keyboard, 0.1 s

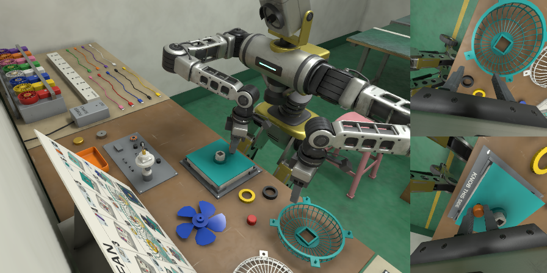R 112 649 773, -13 99 1, -11 0 -99, 23. L 282 619 549, 0 100 0, -60 0 -80, 64. Base. Camera 718, 1 62 79, 100 -2 0

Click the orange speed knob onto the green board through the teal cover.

R> a1 f2 x22
